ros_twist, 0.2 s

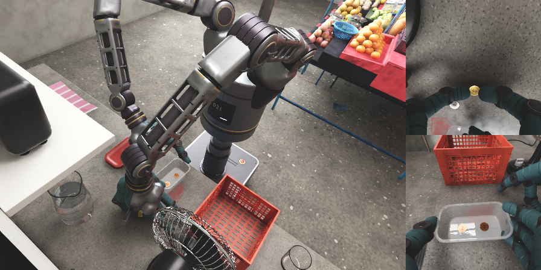R 610 37 57, 7 81 -58, 100 -8 0, 153, tips 0 -94 231, 37 77 235, 0 88 234, -37 81 234. L 807 63 18, 0 0 -100, 34 -94 0, 15, tips 0 25 208, 37 -143 222, 0 -19 210, -37 -143 222. Camera 1099 378 969, -61 -29 -74, -57 81 15

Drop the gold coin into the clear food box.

right_twist: {linear: {x: 0.000, y: 0.000, z: 0.000}, angular: {x: 0.00, y: 0.00, z: 0.00}}
right_gripper: {position: 0.138}
right_thumb: {thumb_x: 0.000, thumb_y: 0.000, thumb_z: 0.000}
right_index: {index_x: 0.000, index_y: 0.000, index_z: 0.000}
right_middle: {middle_x: 0.000, middle_y: 0.000, middle_z: 0.000}
right_ring: {ring_x: 0.000, ring_y: 0.000, ring_z: 0.000}
left_twist: {linear: {x: 0.001, y: 0.000, z: 0.053}, angular: {x: 0.00, y: 0.00, z: 0.00}}
left_gripper: {position: 0.000}
left_thumb: {thumb_x: 0.000, thumb_y: 0.000, thumb_z: 0.000}
left_index: {index_x: 0.000, index_y: 0.023, index_z: 0.010}
left_middle: {middle_x: 0.000, middle_y: 0.000, middle_z: 0.000}
left_ring: {ring_x: 0.000, ring_y: 0.023, ring_z: 0.010}
